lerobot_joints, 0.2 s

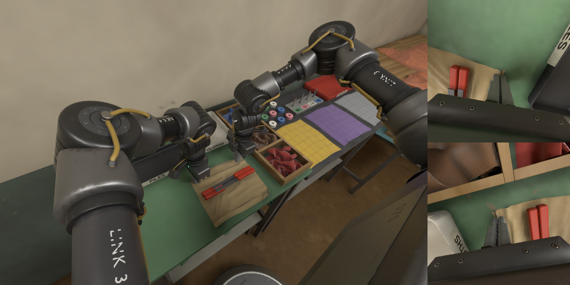R joints 100 24 -125 104 -58 1 83, 501 -205 13, 1 0 -100, -100 9 -1, 2. L joints 95 -7 -118 79 -62 10 87, 514 -15 13, 0 0 -100, 100 0 0, 2. Torso joints 755. Base. Camera 198 175 615, 52 -43 -74, -60 -80 5
{"right_j1.pos": 99.6, "right_j2.pos": 23.8, "right_j3.pos": -125.0, "right_j4.pos": 104.2, "right_j5.pos": -57.6, "right_j6.pos": 0.8, "right_j7.pos": 83.1, "right_grip.pos": 2, "left_j1.pos": 95.0, "left_j2.pos": -6.7, "left_j3.pos": -118.1, "left_j4.pos": 79.5, "left_j5.pos": -62.4, "left_j6.pos": 9.7, "left_j7.pos": 87.2, "left_grip.pos": 2, "t1.pos": 754.5, "forward.pos": 0.0, "left.pos": 0.0, "turn_left.pos": 0.0}

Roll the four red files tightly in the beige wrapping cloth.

{"right_j1.pos": 99.3, "right_j2.pos": 23.8, "right_j3.pos": -125.2, "right_j4.pos": 103.9, "right_j5.pos": -57.5, "right_j6.pos": 0.9, "right_j7.pos": 82.8, "right_grip.pos": 2, "left_j1.pos": 94.7, "left_j2.pos": -6.9, "left_j3.pos": -118.2, "left_j4.pos": 79.1, "left_j5.pos": -62.4, "left_j6.pos": 9.7, "left_j7.pos": 87.1, "left_grip.pos": 2, "t1.pos": 754.1, "forward.pos": 0.1, "left.pos": 0.0, "turn_left.pos": 0.0}
